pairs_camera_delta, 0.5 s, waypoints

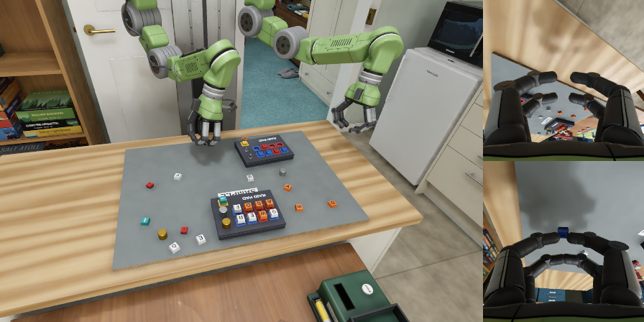R -127 -56 829, -31 83 46, 54 55 -64, 9, tips 19 -12 131, 18 12 131, -18 5 130, -18 -5 130. L 333 -97 862, -21 86 47, 70 47 -54, 17, tips 18 16 131, 18 -17 131, -18 -17 131, -18 17 131. Base. Camera 546, 4 -78 -63

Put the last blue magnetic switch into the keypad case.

R: position x=+122 y=-5 z=+12 rotation rx=-0.2 ry=+8.4 rz=+6.1 grip=-9 thumb thumb_x=-1 thumb_y=+9 thumb_z=-7 index index_x=+0 index_y=-15 index_z=-9 middle middle_x=+0 middle_y=-13 middle_z=-9 ring ring_x=+0 ring_y=+13 ring_z=-8 | L: position x=+0 y=+0 z=+0 rotation rx=+0.0 ry=+0.0 rz=+0.0 grip=-1 thumb thumb_x=+0 thumb_y=+1 thumb_z=+0 index index_x=+0 index_y=+0 index_z=+0 middle middle_x=+0 middle_y=+0 middle_z=+0 ring ring_x=+0 ring_y=+0 ring_z=+0 | base forward=+0 left=+0 turn_left=+0.0
